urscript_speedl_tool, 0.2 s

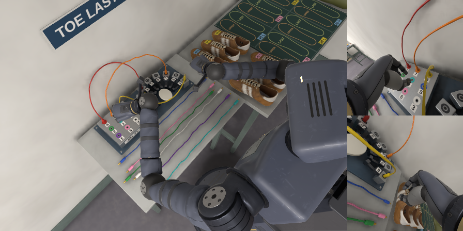R 93 923 710, 17 92 36, -70 -15 70, 5, tips 15 32 124, 15 61 125, 6 44 74, -10 40 66, -22 40 59. L -268 918 482, -23 95 23, 97 19 18, 5, tips 15 -32 124, 15 -61 125, 7 -44 74, -10 -40 66, -21 -39 60. Base. Camera 1056, -3 89 45, 100 3 0

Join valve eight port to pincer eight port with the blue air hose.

speedl(in_tool([0.021, -0.022, 0.050, -0.03, -0.60, -0.29]), a=5) # right
rq_move(241) # right
set_thumb([0.000, 0.000, 0.000]) # right
set_index([0.000, 0.000, 0.000]) # right
set_middle([0.000, 0.000, 0.000]) # right
set_ring([0.000, 0.000, 0.000]) # right
set_little([0.000, 0.000, 0.000]) # right
speedl(in_tool([-0.088, 0.005, -0.031, 0.11, -0.41, 0.60]), a=5) # left
rq_move(241) # left
set_thumb([0.000, 0.000, 0.000]) # left
set_index([0.000, 0.000, 0.000]) # left
set_middle([0.000, 0.000, 0.000]) # left
set_ring([0.000, 0.000, 0.000]) # left
set_little([0.000, 0.000, 0.000]) # left
set_base([0.000, 0.000, 0.00])
